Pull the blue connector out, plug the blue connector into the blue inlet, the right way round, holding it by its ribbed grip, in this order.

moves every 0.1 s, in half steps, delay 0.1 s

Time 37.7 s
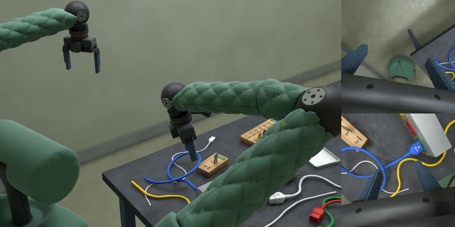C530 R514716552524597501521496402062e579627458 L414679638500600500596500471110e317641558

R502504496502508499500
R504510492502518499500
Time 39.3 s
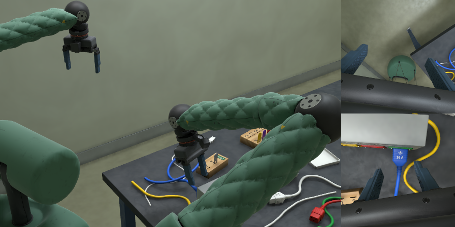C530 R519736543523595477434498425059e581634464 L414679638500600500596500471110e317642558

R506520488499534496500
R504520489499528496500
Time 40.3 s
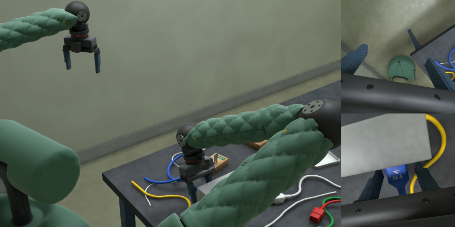C530 R523751537520594472418500443059e583639466 L414679638500600500596500471110e317641558

R499498498500500500460
R500498500500500500460
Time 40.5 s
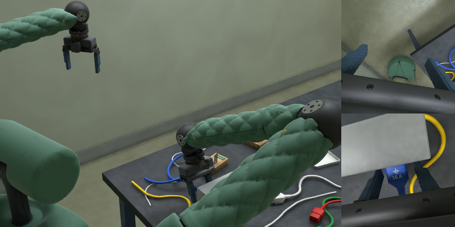C530 R523751537520594472418500443053e583639466 L414679638500600500596500471110e317641558

R500498500501500502460
R499496498501500502490
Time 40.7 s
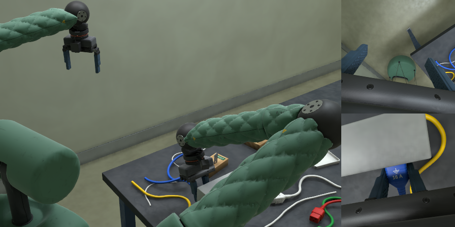C530 R523751537520594472418500443033e583639466 L414679638500600500596500470110e317641559

R499496498500500500490
R499496498500500500490
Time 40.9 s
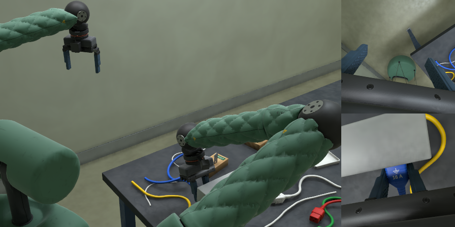C530 R523751537519594472418500443033e583639466 L414679638500600500596500471110e317641558

hold
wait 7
R495496507
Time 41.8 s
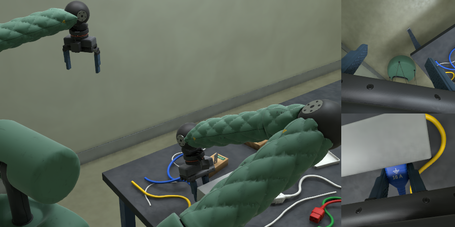C530 R523751537520594472418500443033e583639466 L414679638500600500596500471110e317641558

R490496513
R483496521
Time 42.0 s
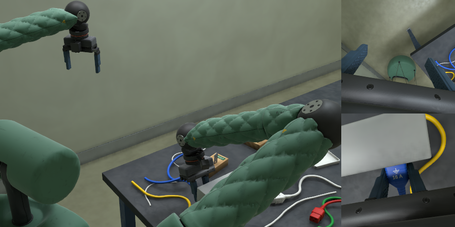C530 R523751537520594471418500443033e583639466 L415678638500600500596500470110e317641558

R480494529
R475494535
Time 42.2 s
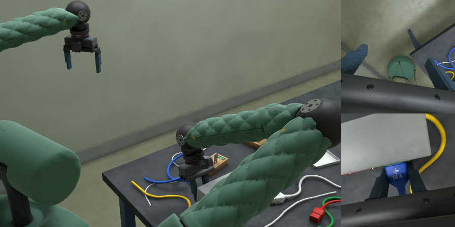C530 R522751538520594471418500443033e582639468 L415678638500600500595500470110e317641559

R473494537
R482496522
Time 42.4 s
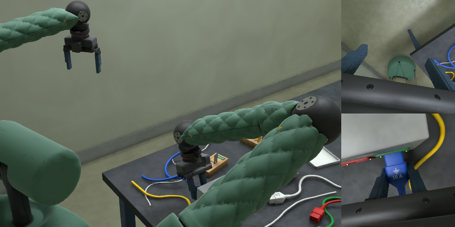C530 R519751543519594472418500443033e579638473 L414679639500600500596500471110e317642559

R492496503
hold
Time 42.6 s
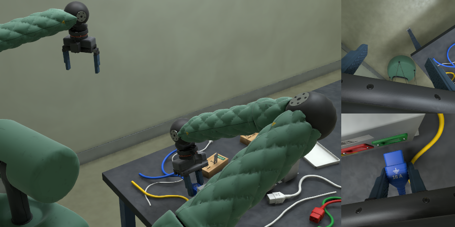C530 R518751545520594472418500443033e578638474 L414679639500600500596500471110e317642559

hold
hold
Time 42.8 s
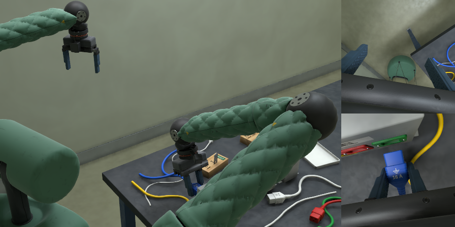C530 R518750544519594472418500443034e579638473 L414679638500600500596500471110e316641558

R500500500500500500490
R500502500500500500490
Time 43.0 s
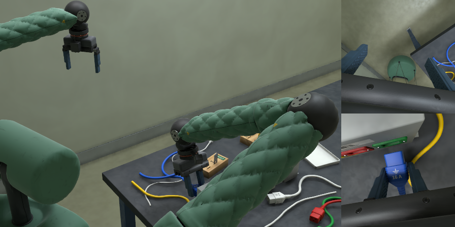C530 R518751544519594472418500443036e579638473 L414679638500600500596500471110e317641558

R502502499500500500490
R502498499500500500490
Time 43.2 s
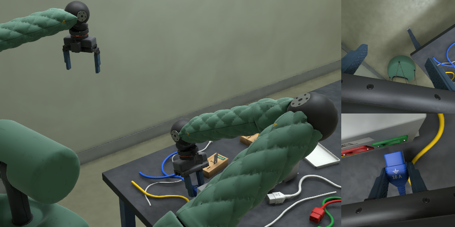C530 R518751544519594472418500443035e579638473 L414679639500600500596500471110e317641558

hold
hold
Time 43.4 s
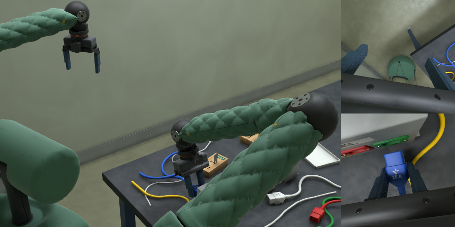C530 R518751544519594472418500443035e579639473 L414679638500600500596500471110e317641558

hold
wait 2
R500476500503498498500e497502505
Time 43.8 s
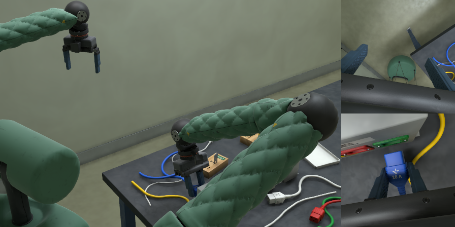C530 R518751544519594472418500443035e579639473 L414679638500600500596500471110e317641558

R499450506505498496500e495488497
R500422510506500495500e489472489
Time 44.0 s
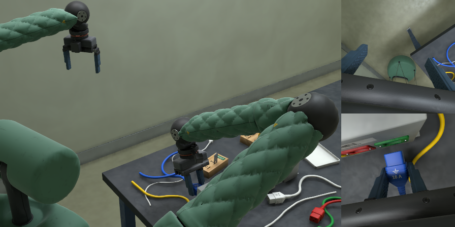C530 R518747545521594474418502442035e579637471 L415679639500600500596500470110e317641558

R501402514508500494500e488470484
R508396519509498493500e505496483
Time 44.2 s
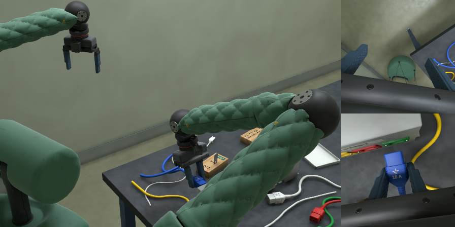C530 R519740546522594475418504442035e578635470 L415679638500600500596500470110e317641558

R520396528509498493500e509502485
R544420539506500495490e503500495
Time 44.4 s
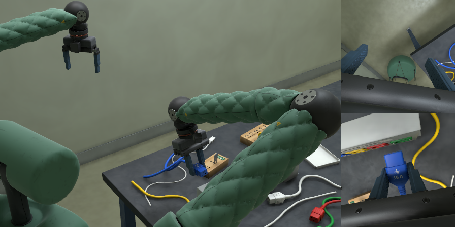C530 R520727549525595480419509442033e579633465 L414679638500600500596500471110e317642558

R564440552505500496490e500502503
R581468558502500499490e503514513
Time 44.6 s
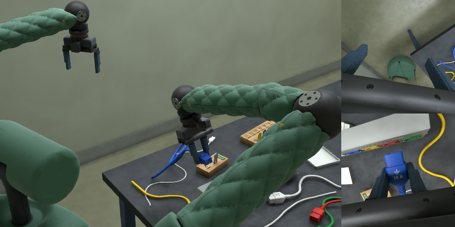C530 R525721553526595481419510442033e579632464 L414679638500600500596500470110e317641558

R587486559e505522522
R591496561502500499500e504526528
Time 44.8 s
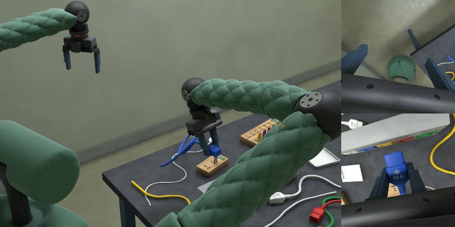C530 R536719561526594480419510442033e581634464 L414679638500600500596500471110e317641559

R588500560e501528530
R582516552e502534534
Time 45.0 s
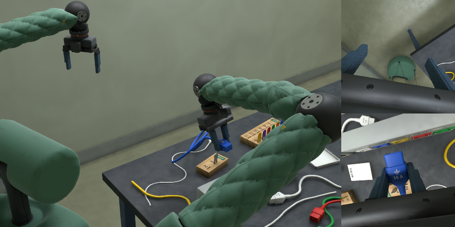C530 R545719568526594480419510442033e581636465 L415679638500600500596500471110e317642558

R574534546
R554558529
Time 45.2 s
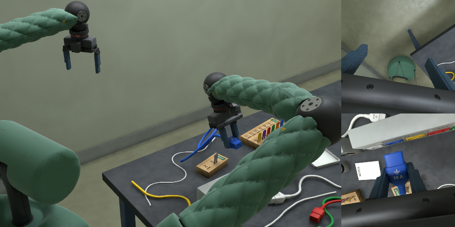C530 R553722573526594480419511442033e582639467 L415679638500600500596500471110e317642558

R530574512
R512584499e508544532
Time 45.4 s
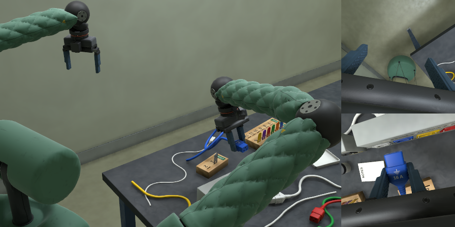C530 R556728575527594481419511442033e582640469 L415679638500600500596500471110e317642558

R504584492e509546531
R499574488e507540528
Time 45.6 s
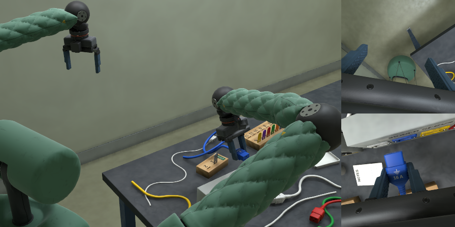C530 R557737574527594481419511442033e583644470 L415679638500600500596500471110e317641558

R495562484e504534525
R488542479
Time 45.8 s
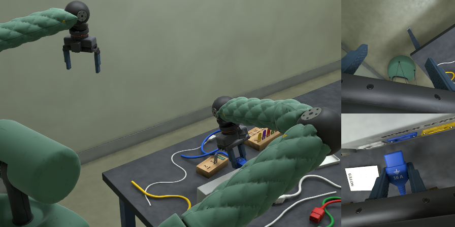C530 R557746573527595481419511442033e585648472 L415679638500600500596500471110e316641558

R486524476
R488508481
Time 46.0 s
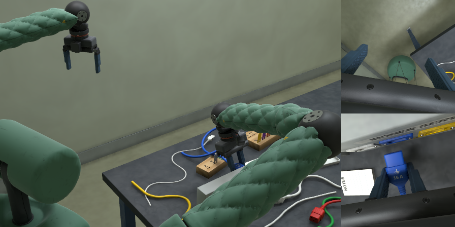C530 R556750571527595482419512442033e586649471 L415679638500600500596500471110e316641558

hold
hold
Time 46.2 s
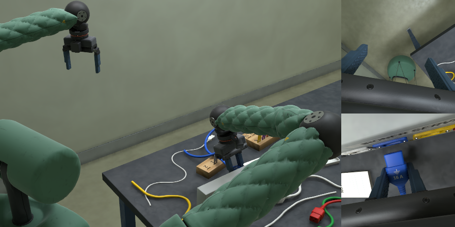C530 R555750570527595482419512442033e586649471 L414679638500600500596500471110e316641558

hold
R500498497
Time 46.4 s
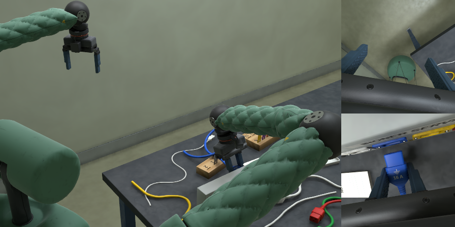C530 R555750570527595482419511442033e586649471 L414679638500600500596500471110e317641558

hold
hold
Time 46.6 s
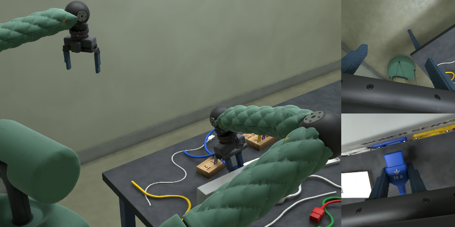C530 R555750570527595482419511442033e586649471 L415679638500600500596500471110e317641558

R499494496
hold
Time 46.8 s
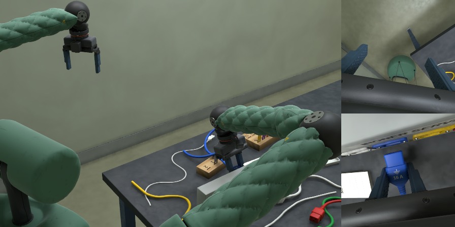C530 R555750570527595482419511442033e586649471 L415679638500600500596500471110e317641558

hold
hold
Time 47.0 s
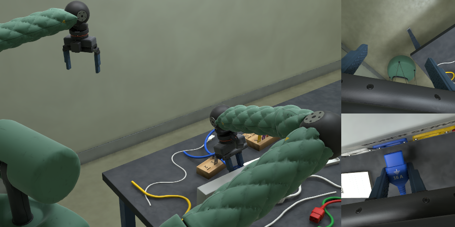C530 R555750569527595482419511442033e586649470 L415679638500600500596500471110e317641558

hold
R499498498498500504500
R498498497499500508500
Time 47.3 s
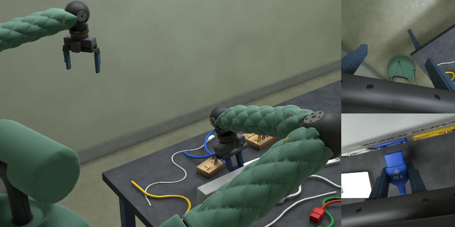C530 R555750569526595481419511442033e586649470 L415679638500600500596500471110e317641558

R499498496500500510500
R499498496500500510500
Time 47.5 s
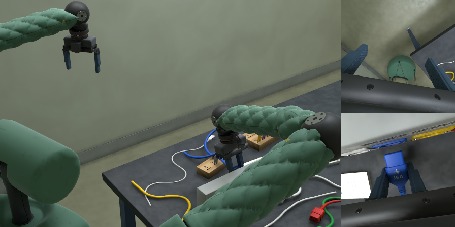C530 R555750569522596481419507442033e588650469 L415679638500600500596500470110e317641558

R500498497499500511500
R500496497499500511500
